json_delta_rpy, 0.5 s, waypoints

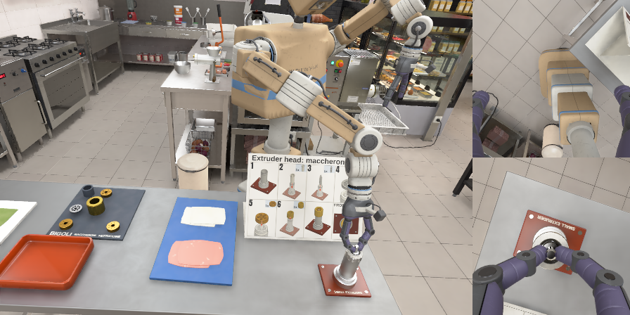R 554 -346 153, 30 -17 -94, -48 -88 0, 5, tips 0 -12 145, 0 10 146. L 393 116 436, 0 0 -100, 0 -100 0, 126, tips 0 75 146, 0 -74 147. Base. Camera 683 -990 766, -59 61 -53, 70 71 6

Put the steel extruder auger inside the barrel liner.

{"right": {"position": {"x": 0.2, "y": 0.0, "z": -1.0}, "rotation": {"roll": 0.1, "pitch": 0.0, "yaw": 0.0}, "grip": 0.12, "thumb": {"thumb_x": 0.0, "thumb_y": -6.2, "thumb_z": 0.2}, "index": {"index_x": 0.0, "index_y": 5.9, "index_z": 0.2}}, "left": {"position": {"x": -0.1, "y": 0.0, "z": 0.0}}}
